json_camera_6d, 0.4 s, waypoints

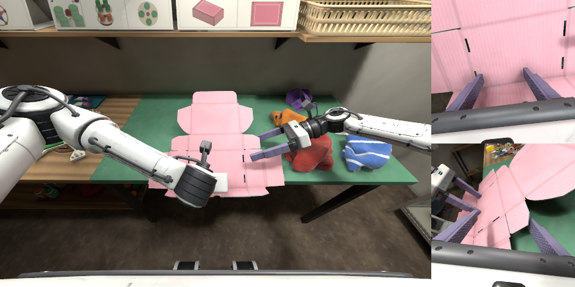R 141 16 530, -87 34 37, 20 -44 88, 120. L -34 134 507, 0 23 97, 100 0 0, 96. Base. Head 0 49. Camera 1281, 0 -66 -75
{"right": {"position": [0.141, 0.016, 0.530], "rotation": [-0.456, -0.834, -0.311, 0.205, -0.438, 0.876], "gripper": 0.120}, "left": {"position": [-0.034, 0.134, 0.507], "rotation": [-0.004, -0.973, 0.233, 1.000, -0.004, -0.002], "gripper": 0.096}, "base": [0.000, 0.000, 0.000], "head": [-0.001, 0.848]}

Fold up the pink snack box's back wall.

{"right": {"position": [0.094, 0.035, 0.550], "rotation": [-0.455, -0.835, -0.310, 0.208, -0.438, 0.875], "gripper": 0.120}, "left": {"position": [-0.035, 0.134, 0.510], "rotation": [-0.004, -0.953, 0.302, 1.000, -0.005, -0.001], "gripper": 0.096}, "base": [0.000, 0.000, 0.000], "head": [-0.001, 0.848]}
